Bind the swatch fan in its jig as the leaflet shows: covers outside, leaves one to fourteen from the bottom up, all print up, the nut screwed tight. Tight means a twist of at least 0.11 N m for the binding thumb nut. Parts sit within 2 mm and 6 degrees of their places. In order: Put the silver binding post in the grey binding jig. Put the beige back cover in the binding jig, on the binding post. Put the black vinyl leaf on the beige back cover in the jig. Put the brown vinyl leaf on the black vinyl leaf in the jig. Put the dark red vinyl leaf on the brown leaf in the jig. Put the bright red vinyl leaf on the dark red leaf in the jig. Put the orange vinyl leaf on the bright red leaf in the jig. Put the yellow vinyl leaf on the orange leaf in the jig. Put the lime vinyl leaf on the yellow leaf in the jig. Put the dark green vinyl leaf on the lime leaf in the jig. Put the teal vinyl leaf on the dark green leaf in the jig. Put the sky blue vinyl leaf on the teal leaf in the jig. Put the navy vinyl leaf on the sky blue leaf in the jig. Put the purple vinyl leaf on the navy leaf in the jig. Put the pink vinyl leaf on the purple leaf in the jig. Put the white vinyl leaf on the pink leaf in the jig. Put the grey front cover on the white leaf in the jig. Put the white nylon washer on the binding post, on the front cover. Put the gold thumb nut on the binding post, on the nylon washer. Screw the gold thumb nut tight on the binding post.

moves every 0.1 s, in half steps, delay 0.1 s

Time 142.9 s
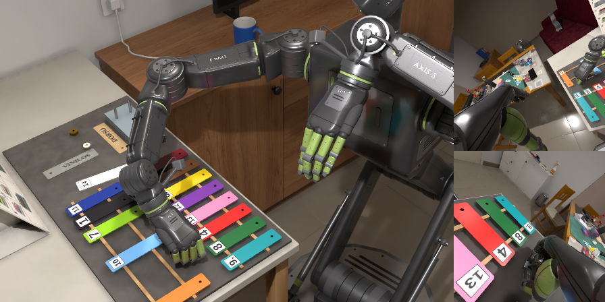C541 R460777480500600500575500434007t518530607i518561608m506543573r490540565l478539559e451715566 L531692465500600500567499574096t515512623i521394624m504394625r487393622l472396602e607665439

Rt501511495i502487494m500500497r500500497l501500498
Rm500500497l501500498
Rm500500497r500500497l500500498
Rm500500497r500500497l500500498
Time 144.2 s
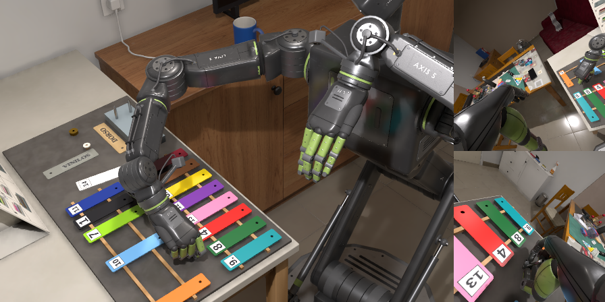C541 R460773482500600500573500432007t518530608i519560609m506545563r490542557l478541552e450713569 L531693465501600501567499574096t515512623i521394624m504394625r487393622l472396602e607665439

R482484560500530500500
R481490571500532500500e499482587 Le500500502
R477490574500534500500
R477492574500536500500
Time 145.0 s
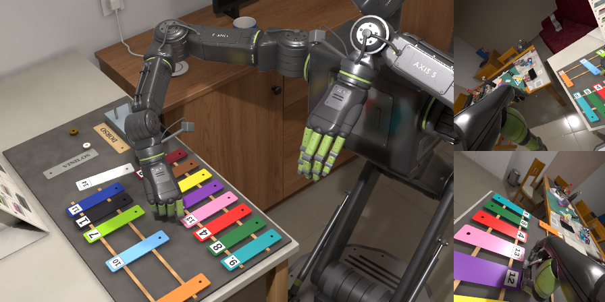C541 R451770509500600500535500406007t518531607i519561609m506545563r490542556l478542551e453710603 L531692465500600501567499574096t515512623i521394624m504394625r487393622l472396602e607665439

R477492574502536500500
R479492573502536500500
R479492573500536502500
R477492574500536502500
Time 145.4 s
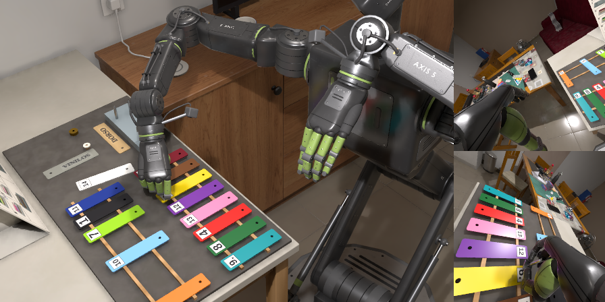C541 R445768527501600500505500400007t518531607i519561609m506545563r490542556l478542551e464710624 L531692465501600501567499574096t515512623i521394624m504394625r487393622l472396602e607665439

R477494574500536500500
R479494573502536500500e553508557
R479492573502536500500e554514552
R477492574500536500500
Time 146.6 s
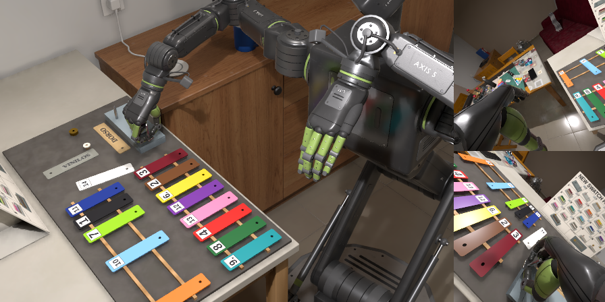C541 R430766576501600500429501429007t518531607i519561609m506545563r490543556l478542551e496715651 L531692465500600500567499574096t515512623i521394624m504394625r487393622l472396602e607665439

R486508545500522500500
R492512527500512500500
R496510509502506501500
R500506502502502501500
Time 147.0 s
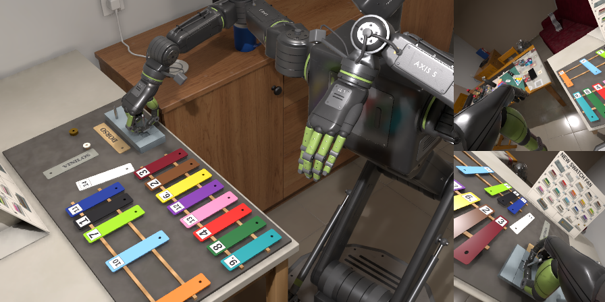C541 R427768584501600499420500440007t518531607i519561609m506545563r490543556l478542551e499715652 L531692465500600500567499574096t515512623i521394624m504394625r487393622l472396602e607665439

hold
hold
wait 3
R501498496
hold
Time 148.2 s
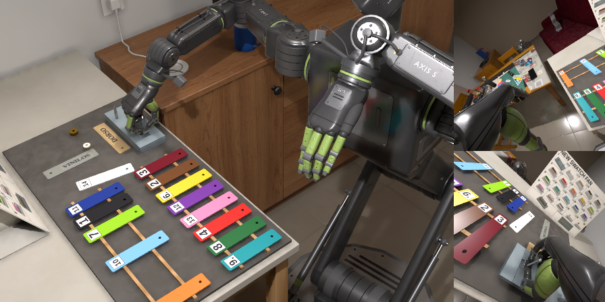C541 R426769585500600500420501440007t518531607i519561609m506545563r490543556l478542551e499715652 L531692465500600500567499574096t515512623i521394624m504394625r487393622l472396602e607665439

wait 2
R501500498497500503500
R501502496495500505500
R499506496494500508500
R499506494494498510500
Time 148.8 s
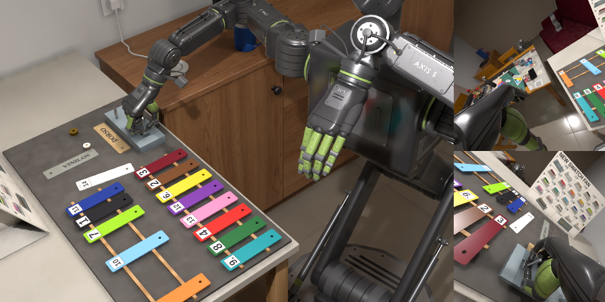C541 R426770584497600497420496440007t518531607i519561609m506545563r490543556l478542551e501715652 L531692465500600500567499574096t515512623i521394624m504394625r487393622l472396602e607665439

R501508496496498507500
R501506498
R501504498
R503502497
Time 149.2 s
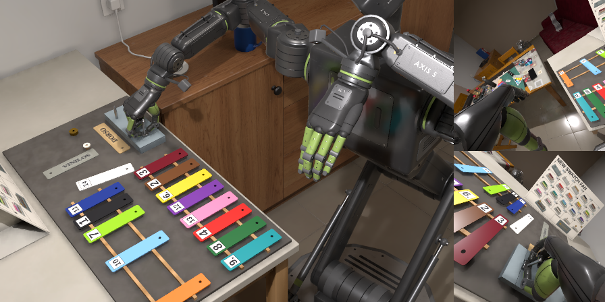C541 R426771583494600495420492440007t518531607i519561609m506545563r490543556l478542551e502716653 L532692465500600500567499574096t515512623i521394624m504394625r487393622l472396602e607665439

R506502499
R508502498
R505500497503500495500
R503500497506500492500
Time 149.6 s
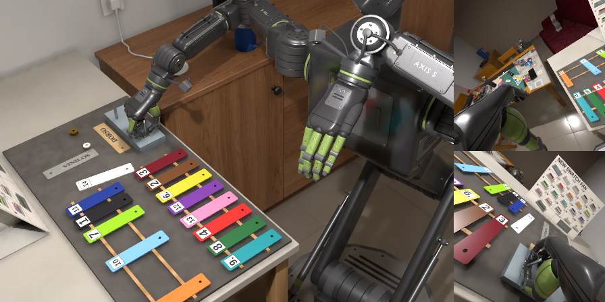C541 R427772583495600496420493440007t518531607i519561609m506545563r490543556l478542551e501715653 L531692466500600500567499574096t515512623i521394624m504394625r487393622l472396602e607665439

R503500497506500492500t502510494
R503500497504500493500
R503500497503500495500
hold
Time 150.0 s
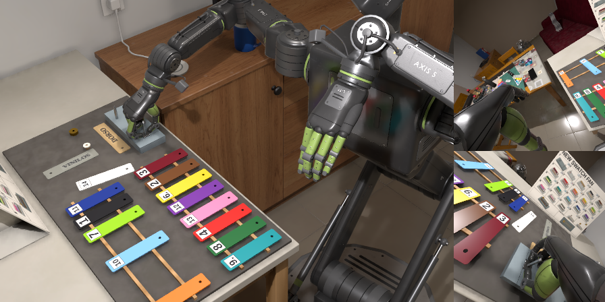C541 R427772583499600499420499440007t518531607i519561609m506545563r490543556l478542551e499714652 L531692465500600500567499574096t515512623i521394624m504394625r487393622l472396602e607665439

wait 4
Rt501506497i500493496
Rt499500500i500499500
Rt500498500i500502500
Rt500495501i500504500
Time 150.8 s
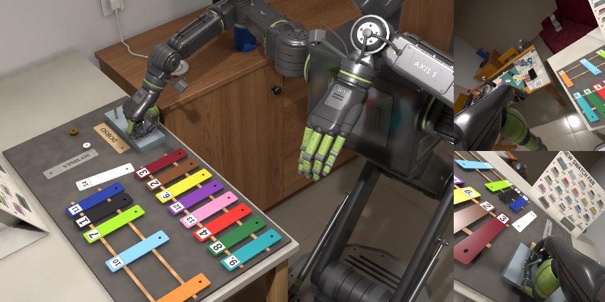C541 R427772583500600499420499440007t517531607i518561609m506545563r490543556l478542551e499714652 L531692465500600500567499574096t515512623i521394624m504394625r487393622l472396602e607665439

Rt499490500i499511499m500499503r500499502l500499501
Rt499494500i498512499m500499506r500498506l500500503
Rt500497500i498510499r500499504l500499504
Rt500501499m500500506r500498504l501498506
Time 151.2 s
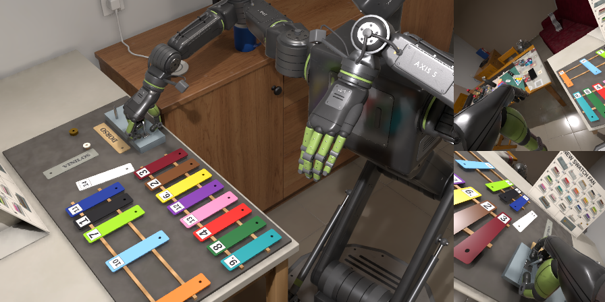C541 R427772583500600499420500440020t517523607i518571608m506543567r490541559l478541553e499714652 L532692465500600500567499574096t515512623i521394624m504394625r487393622l472396602e607665439

Ri499502499m500500506r500499505
Rt500503498i500499499r500499505l501499504
Rt501506498i501494499m500500501r500500502l501500501
R501498498t501509498i502490498m500500497r500501498l500501498
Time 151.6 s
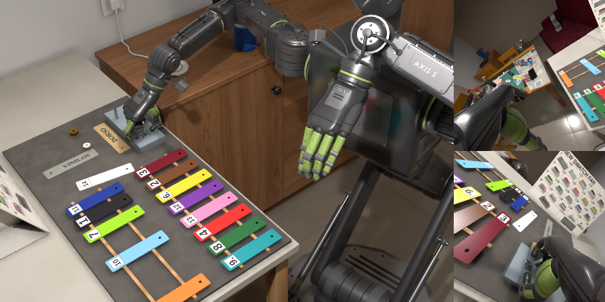C541 R427772583500600499420500440020t517524606i516574607m506543573r490540564l479539558e499714652 L531692465500600500567499574096t515512623i521394624m504394625r487393622l472396602e607665439

Rt500498501i500497501m500500501r500500501l500500501
Rt500499501i500499501m500500501
Rt499494501i499503502m500500503l500500502
Rl500500501
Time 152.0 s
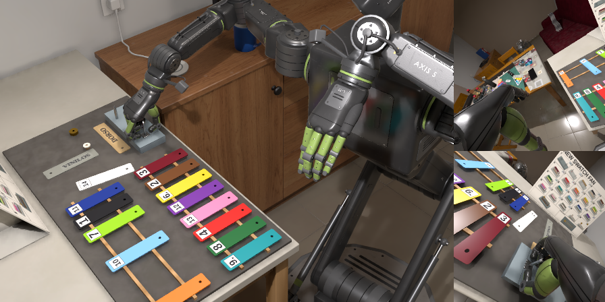C541 R427772583500600499420500440014t517527606i517568607m506543573r490540565l479539559e499714652 L531692465500600500567499574096t515512623i521394624m504394625r487393622l472396602e607665439

R500496502r500500501
R497490503i500501500
R497484505e502508500
R499476502
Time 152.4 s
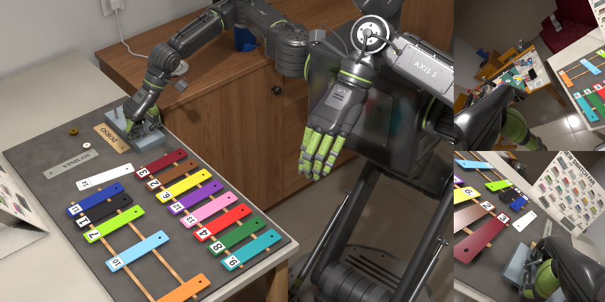C541 R427772584500600499420499440017t517524606i517570608m506543574r490540566l478539560e499714652 L531692465500600500567499574096t515512623i521394624m504394625r487393622l472396602e607665439

R499468502
R500468500
R502476500
R502484500
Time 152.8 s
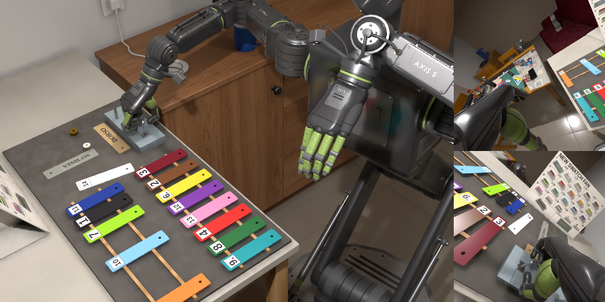C541 R426765584500600499420499440017t517524606i517570607m506543574r490540566l478539560e499715652 L531692465500600500567499574096t515512623i521394624m504394625r487393622l472396602e607665439

hold
hold
hold
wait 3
R500490498
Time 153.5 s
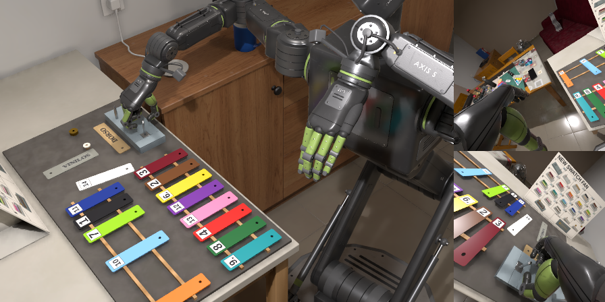C541 R426764585500600499420500440017t517524606i517570607m506543574r490540566l478539560e499715652 L531692465500600500567499574096t515512623i521394624m504394625r487393622l472396602e607665439

R500480498
R501468498
R499458494502502500500
R492460485502510500500
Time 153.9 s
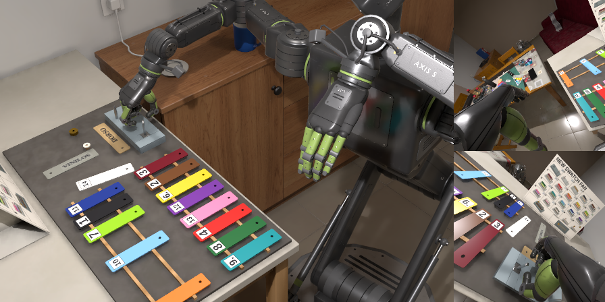C541 R426760584500600499420499440017t517524606i517570607m506543574r490540566l478539560e499714652 L531692465500600500567499574096t515512623i521394624m504394625r487393622l472396602e607665439

R485468475500518500500
R479478464500524500500
R475484457502530500500
R472486453500532502500
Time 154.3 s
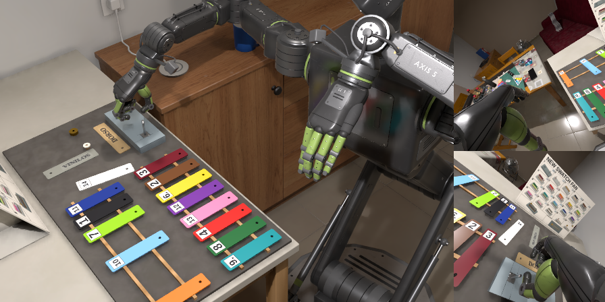C541 R422753579501600500412500452017t517524606i517570607m506543574r490540566l478539560e490712648 L532692465500600500567499574096t515512623i521394624m504394625r487393622l472396602e607665439

R475488457500530502500
R482490468500522502500
R488492478500514502500
R496496491500508500500
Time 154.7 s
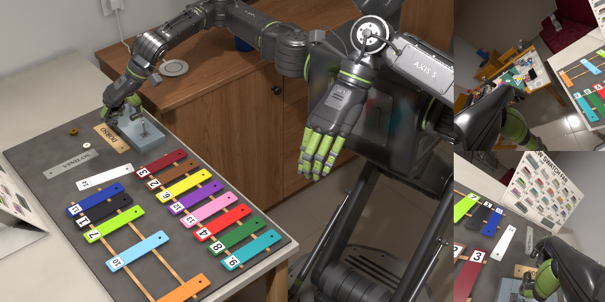C541 R417752571500600500405500470017t517524606i517570607m506543574r490540566l478539560e481711642 L531692465501600500567499574096t515512623i521394624m504394625r487393622l472396602e607665439

R501498498
hold
hold
hold
hold
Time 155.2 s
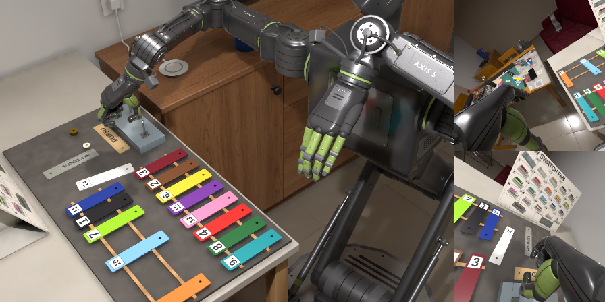C541 R417752570500600500404500472018t517524606i517570608m506543574r490540566l478539560e480711641 L531692465500600500567499574096t515512623i521394624m504394625r487393622l472396602e607665439

Rt500499501i499501502
Rt501495509i498508511
Rt503484517i498522517
Rt498471516i499529514
Rt498471509i500523506
Rt499479501
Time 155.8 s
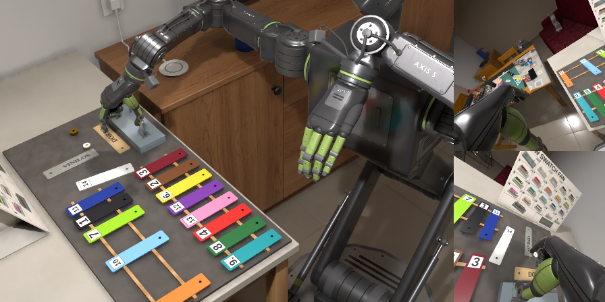C541 R417752570500600500404500472060t516497625i515600625m506543574r490540566l478539560e480711641 L531692465500600500567499574096t515512623i521394624m504394625r487393622l472396602e607665439

Rt499491498i501505498
hold
hold
Rt499503501i499499500
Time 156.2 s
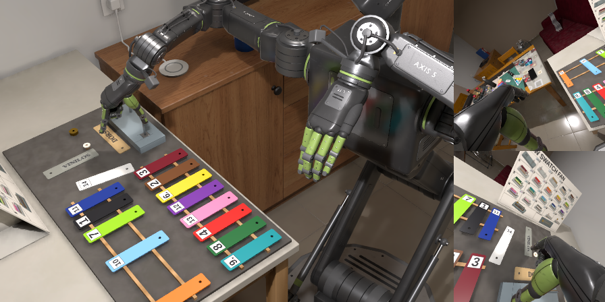C541 R417752570500600500404500472069t515489623i516601625m506543574r490540566l478539560e480711641 L531692465500600500567499574096t515512623i521394624m504394625r487393622l472396602e607665439

Rt499510501i499496500
Rt500510501
Ri500500499
Rt500505500
